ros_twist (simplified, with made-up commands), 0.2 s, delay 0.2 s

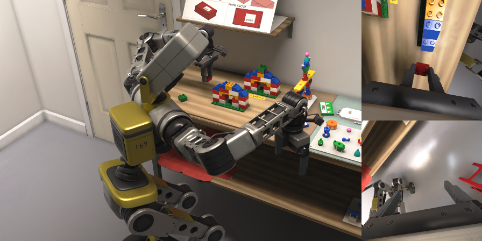R 292 -447 159, 0 0 -100, 0 -100 0, 110. L 386 254 114, 0 1 -100, -92 -40 0, 31. Base. Camera -455 -1324 1074, 34 76 -55, 89 -45 -8

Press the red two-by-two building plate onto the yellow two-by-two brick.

right_twist: {linear: {x: 0.000, y: 0.000, z: 0.000}, angular: {x: 0.00, y: 0.00, z: 0.00}}
right_gripper: {position: 0.110}
left_twist: {linear: {x: 0.100, y: -0.191, z: 0.035}, angular: {x: 0.02, y: 0.02, z: 0.23}}
left_gripper: {position: 0.021}
cmd_vel: {linear: {x: 0.000, y: 0.000}, angular: {z: 0.00}}
